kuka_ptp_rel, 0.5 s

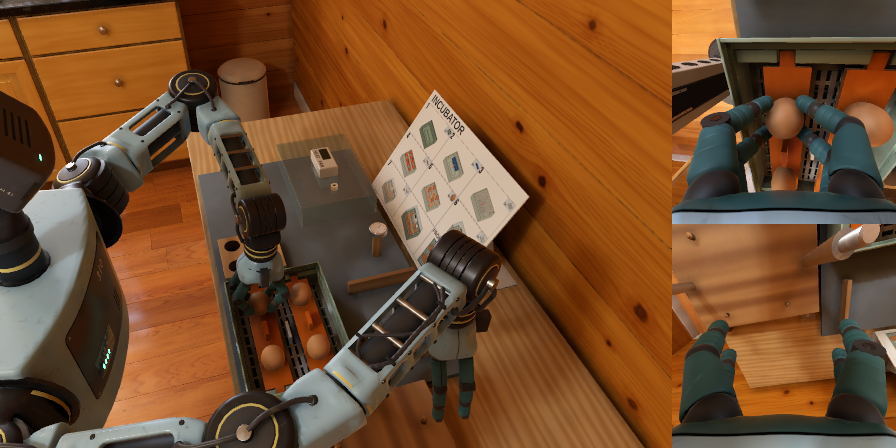R joints 98 11 -80 48 88 -104 -52, 595 -100 226, 0 0 -100, 0 100 0, 112, tips 19 -66 131, 19 66 131, -19 66 131, -19 -66 131. L joints 106 58 -114 132 -83 78 81, 327 177 85, -11 -2 -99, 98 16 -12, 22, tips 19 20 130, 19 -19 130, -19 -19 130, -19 20 131. Torso joints 628. Base. Camera 388 -524 925, 9 73 -68, 99 -12 0

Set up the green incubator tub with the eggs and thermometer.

R: PTP_REL {A1 -0.01, A2 0.19, A3 0.03, A4 0.39, A5 0.03, A6 -0.01, A7 0.19}
L: PTP_REL {A1 0.42, A2 0.19, A3 0.44, A4 0.10, A5 0.61, A6 0.51, A7 -0.09}
L: GRIP(28.3)
L: SET_thumb({thumb_x 0.7, thumb_y 9.9, thumb_z 2.2})
L: SET_index({index_x 0.0, index_y -14.3, index_z 3.7})
L: SET_middle({middle_x 0.0, middle_y -15.4, middle_z 3.7})
L: SET_ring({ring_x 0.0, ring_y 17.5, ring_z 4.3})
